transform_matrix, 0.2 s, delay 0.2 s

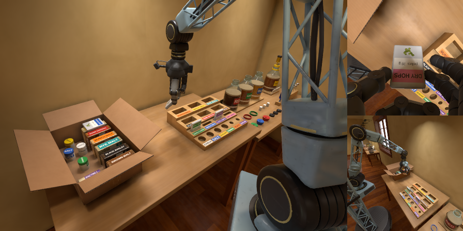R 513 -374 281, -1 0 -100, 25 -97 0, 57, tips 0 -36 176, 30 52 178, 0 44 179, -30 -25 119. Base. Camera 231 338 667, 32 -78 -54, -91 -40 5
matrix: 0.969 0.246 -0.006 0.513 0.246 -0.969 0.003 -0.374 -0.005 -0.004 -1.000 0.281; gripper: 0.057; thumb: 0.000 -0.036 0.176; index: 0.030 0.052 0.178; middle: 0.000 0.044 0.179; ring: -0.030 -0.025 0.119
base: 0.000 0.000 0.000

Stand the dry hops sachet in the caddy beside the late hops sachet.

matrix: 0.940 -0.340 -0.005 0.475 -0.340 -0.940 0.002 -0.438 -0.006 0.000 -1.000 0.282; gripper: 0.042; thumb: 0.000 -0.030 0.175; index: 0.030 0.053 0.178; middle: 0.000 0.034 0.177
